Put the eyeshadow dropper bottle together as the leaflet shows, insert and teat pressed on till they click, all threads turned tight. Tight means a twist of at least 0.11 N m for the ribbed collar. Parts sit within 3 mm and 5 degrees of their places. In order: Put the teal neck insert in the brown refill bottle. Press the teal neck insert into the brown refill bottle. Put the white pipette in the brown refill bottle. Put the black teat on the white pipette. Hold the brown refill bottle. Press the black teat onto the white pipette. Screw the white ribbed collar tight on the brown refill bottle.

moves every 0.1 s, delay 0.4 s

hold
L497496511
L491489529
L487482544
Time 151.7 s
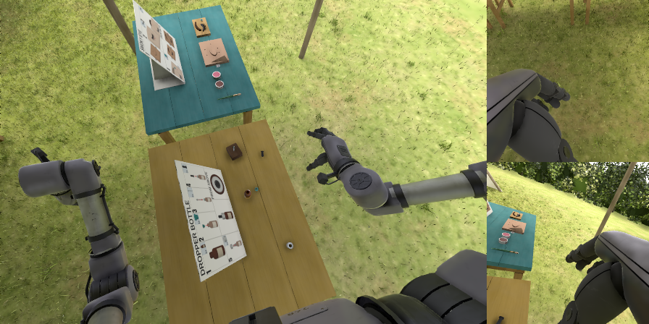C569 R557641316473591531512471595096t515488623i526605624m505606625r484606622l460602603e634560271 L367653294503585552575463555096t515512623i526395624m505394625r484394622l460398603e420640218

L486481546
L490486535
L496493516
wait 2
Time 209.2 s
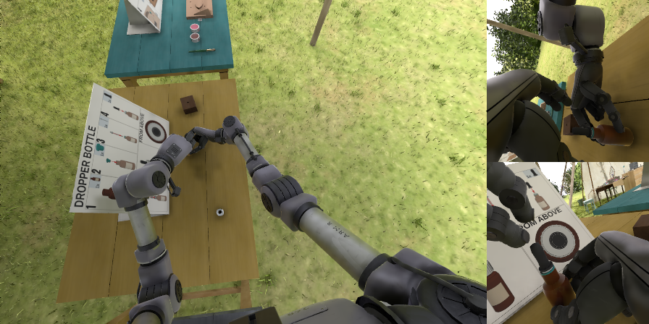C569 R444677336428550451438486577025t515524625i522566626m505563625r488543556l472540552e526625275 L447653320469583547432515429075t515496624i525408626m505404625r489460566l473462559e446650210

L520510469490504494500t500497500i500505500m500511500
L520511469489504494500t500498500i500505500m500505500
L520512469489505495500t500497500m500505500
L520512470490505495500m500503500
L520512470490504495500i500502500
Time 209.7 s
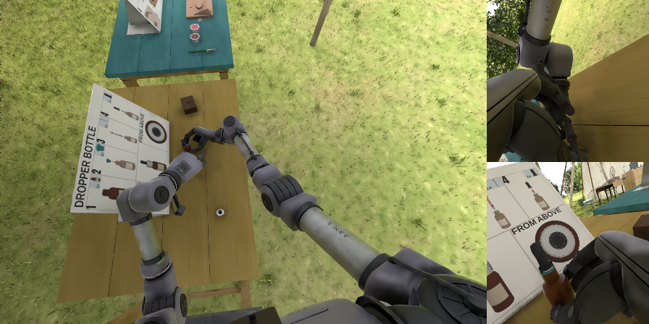C568 R444677336428550451438486577025t515524625i522566626m505563625r488543556l472540551e526625275 L458658303482592534427510432045t515483625i523424626m505421626r489460566l473462559e451651202

L520513470489504495500t501489498i500506499m500506498r500500498l500500498
L520513471489504495500t500498500i500501500m500502500r500501500l500500501
L519514471490504495500t500501500i500498500m500499500l500500501
L518516472490503496500r500500501l500500501
L517518474491503496500
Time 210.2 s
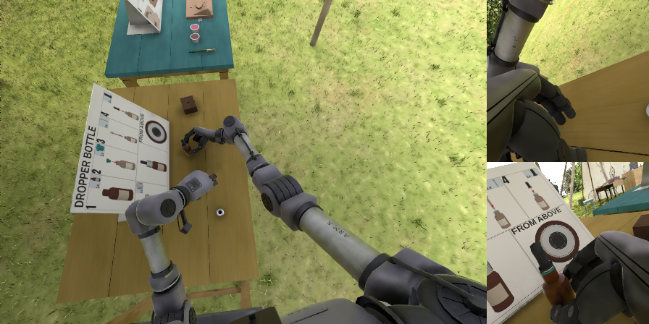C569 R444677336428550451438486577025t515524625i522566626m505563625r488543556l472540551e526625275 L469665286492598517423504437035t515479624i523429625m505427625r489460566l473462559e458652194

L513518481493502497500
L508516488
L504509494
hold
L500500500
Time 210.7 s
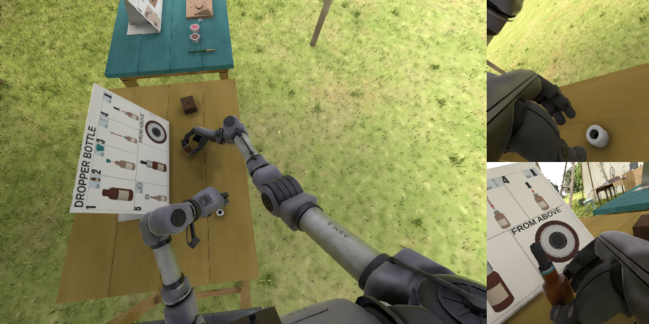C569 R444677336428550451438486577025t515524625i522566626m505563625r488543556l472540551e526625275 L478673272499600501419500441038t515479624i523427625m505427625r489460566l473462560e466651186

hold
hold
L500502499499500500500
L500504499
L500506499
L500508499
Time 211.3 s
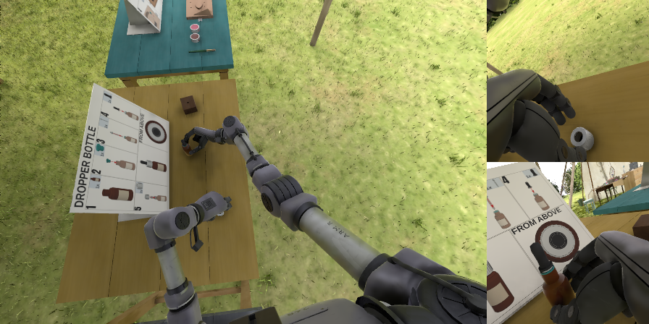C569 R444677336428550451438486577025t515524625i522566626m505563625r488543556l472540551e526625275 L479676271500600501419500441038t515479624i523427625m505427625r489460566l473463560e468651184

L500509499500501500500
Rt501531489i498479492m500490496 L500509499
L500507499
L500505499
R501503499500500500500
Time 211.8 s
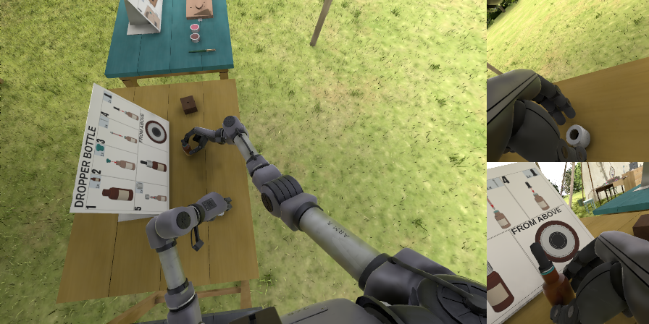C569 R444677336428550451438486577025t515524625i522566626m505563625r488543556l472540551e526625275 L479679271500600500419500441038t515479624i523427625m505427625r489460566l473462560e467651183

hold
Lt500498500i500502500m500501500
Lt500495500i500505500m500505500
Lt500495500
Lt500496500i500505500m500505500
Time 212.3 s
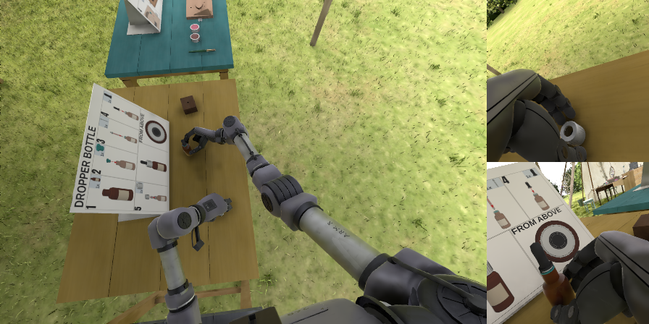C568 R444677336428549451438486577025t515524625i522566626m505563625r488543556l472540551e527625275 L479681270500600500419500442038t515479624i523427625m505427625r489460566l473463560e467651183

Lt500496500i500505500m500505500
Li500505500m500505500
Lt500496500i500505500m500505500
Lt500499500i500505500m500505500
Li500501500m500501500
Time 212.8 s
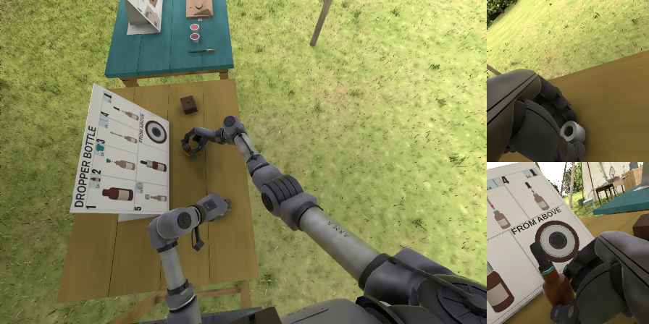C569 R444677336428549451438486577025t515524625i522566626m505563625r488543556l472540551e527625275 L479681270500600500419500442025t515474624i522433625m505433625r489460566l473463560e467651183

Lt500494499i500502499m500501499r500500498l500500499
Lt500492498r500500497l500500497
Lt501492498i500503499m500503499r500500497
Li500504499r500500497l500500497
Lm500504499r500500497l500500498
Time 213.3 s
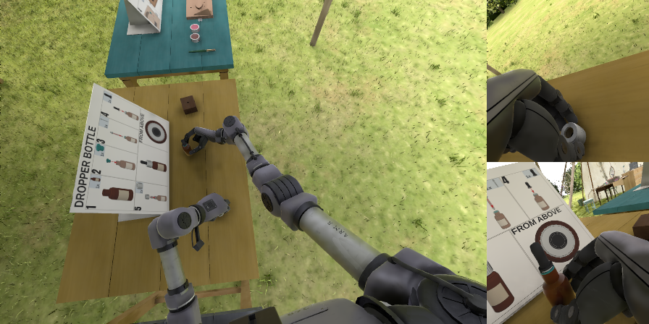C569 R444677336428549451438486577025t515524625i522566626m505563625r488543556l472540551e527625275 L479681270500600500419500442021t515473625i522437626m505437625r489460566l473462559e467651183

Ll500499498
L501499501500500499500r500499498
L502489508506499497500
L502479517512498495500
L502477522517496494500
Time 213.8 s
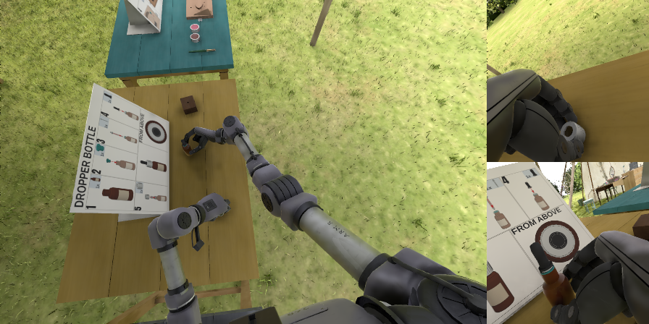C569 R444677336428549451438486577025t515524625i522566626m505563625r488543556l472540551e527625275 L479681270500600500419500442020t515471624i522436625m505437625r489460561l473462555e467651183

L500481524518495494500
L497482525518494494500
L494482527518493495500
Rt501530490i498478491m500491497 L491483527517492496500
L488483527517491496500
